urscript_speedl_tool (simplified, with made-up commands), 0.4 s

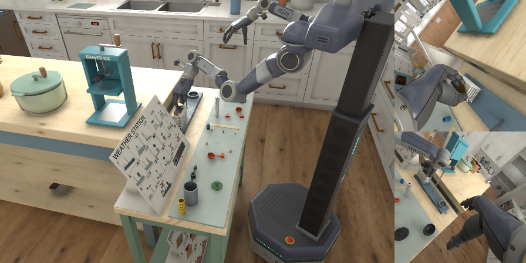R 197 587 1579, -17 98 -3, -97 -17 -20, 96, tips 15 -12 123, 21 106 124, 4 106 125, -13 107 122, -28 104 102. L -104 787 1268, 0 100 -1, 61 1 79, 21, tips 15 -29 125, 24 -64 126, 7 -65 126, -10 -40 66, -21 -39 60. Base. Camera 1705, -1 61 80, 100 2 0

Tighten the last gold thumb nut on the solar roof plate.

right: speedl(in_tool([0.001, 0.000, 0.000, 0.00, 0.00, 0.00]), a=5)
right: rq_move(0)
right: set_thumb([0.000, 0.000, 0.000])
right: set_index([0.000, 0.000, 0.000])
right: set_middle([0.000, 0.000, 0.000])
right: set_ring([0.000, 0.000, 0.000])
right: set_little([0.000, 0.000, 0.000])
left: speedl(in_tool([-0.004, 0.000, 0.001, 0.00, 0.00, 1.85]), a=5)
left: rq_move(251)
left: set_thumb([0.003, -0.049, -0.018])
left: set_index([-0.001, 0.023, -0.008])
left: set_middle([-0.003, 0.025, -0.010])
left: set_ring([0.000, 0.000, -0.010])
left: set_little([0.002, 0.000, -0.008])
set_base([0.000, 0.000, 0.000])
